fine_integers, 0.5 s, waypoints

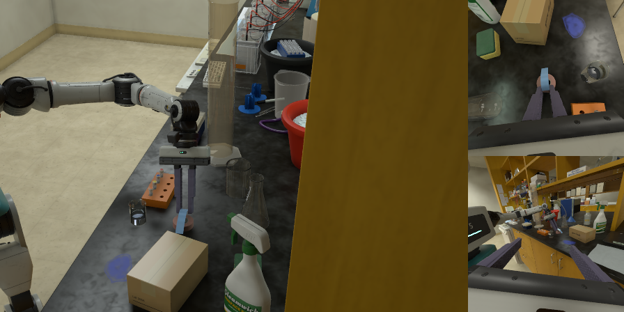R 451 -91 213, -9 98 -17, 97 5 -25, 128. L 494 521 36, 38 -23 -89, -64 -76 -8, 19. Camera 1550 -60 935, -70 49 -52, 55 83 3
45074,-9077,21338,-13970,-11841,-8771,12800,49377,52112,3622,27898,-10447,6933,1913

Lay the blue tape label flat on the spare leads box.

45061,-9073,21329,-13981,-11840,-8767,12800,49909,51588,2810,25696,-9268,11104,1326
